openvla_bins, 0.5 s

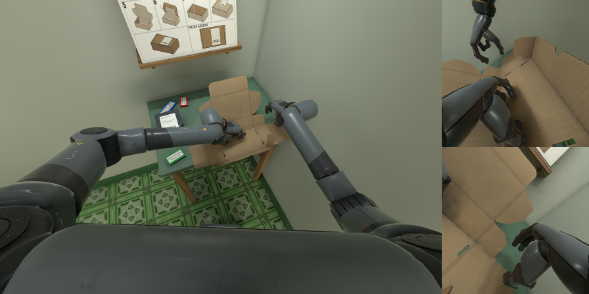R 259 -152 782, 5 33 94, -37 -87 32, 56, tips 16 10 123, 27 83 124, 6 83 124, -13 40 67. L 58 -32 777, 0 53 85, -87 42 -27, 28, tips 17 -16 108, 27 -77 109, 6 -44 75, -13 -40 67. Base. Head 2 58. Camera 1445, 0 -53 -85

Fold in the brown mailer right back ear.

105 150 129 121 132 127 151 128 128 128 128 128 128 128 128 128 128 128 128 128 128 128 128 128 128 94 128 128 128 128 128 128 128 128 128 128 128 128 128 128 128 128 128
